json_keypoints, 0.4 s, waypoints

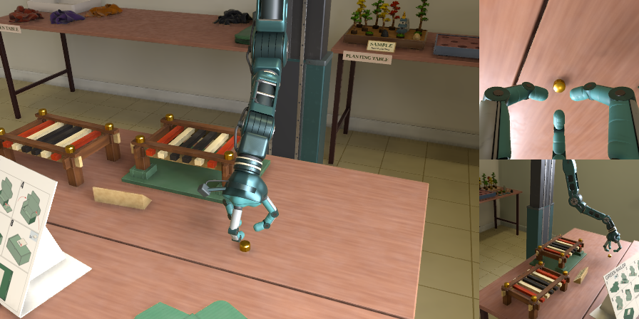R 466 65 795, 0 0 -100, -100 3 0, 38, tips 0 -28 136, 24 14 136, -24 14 136. Base. Camera 1311 383 1466, -82 -32 -47, -36 93 0
{"arm": {"points": [465.9, 65.4, 914.5, 495.2, 64.4, 794.5, 436.9, 66.1, 794.5], "thumb": [0.0, -27.6, 135.9], "index": [23.7, 13.7, 136.1], "middle": [-23.7, 13.7, 136.2]}, "base": [0.0, 0.0, 0.000]}

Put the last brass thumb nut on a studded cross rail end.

{"arm": {"points": [465.3, 63.8, 865.3, 494.8, 62.8, 745.4, 436.5, 64.5, 745.2], "thumb": [0.0, -27.8, 135.9], "index": [23.6, 14.0, 136.0], "middle": [-23.6, 14.1, 136.1]}, "base": [-0.1, 0.0, 0.000]}
